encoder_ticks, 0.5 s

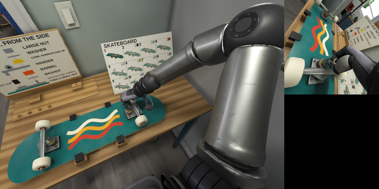R joints 145 30 8 121 31 -12 -103, 442 -115 127, 2 0 -100, 53 85 1, 0, tips 5 39 98, 15 39 101, 5 37 58, -8 35 52. Torso joints 791. Base. Head -25 52. Camera 119 -32 637, 56 -26 -79, -42 -91 0
3697,2391,2136,3419,2398,1908,876,0,5,39,98,15,39,101,5,37,58,-8,35,52,791,0,0,2048,1764,2639

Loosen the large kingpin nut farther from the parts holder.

3578,2478,2379,3570,2609,2616,1267,25,13,19,105,12,76,105,5,37,62,-8,34,55,789,0,0,2048,1765,2638
